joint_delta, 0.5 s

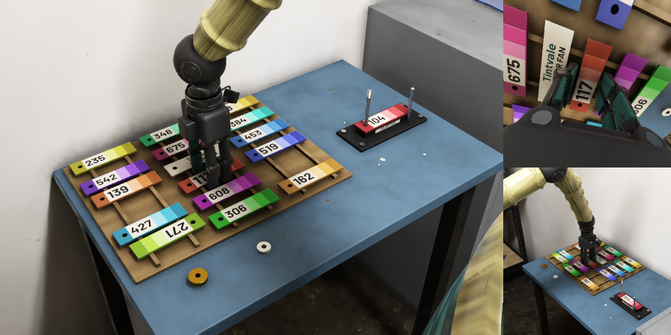R joints 120 27 16 93 -49 -38 126, 783 -334 814, -1 0 -100, -99 17 1, 42. Torso joints 662. Base. Camera 133 187 1500, 55 -53 -64, -71 -70 -3

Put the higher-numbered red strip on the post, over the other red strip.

R505500499503502498499488 B500500500
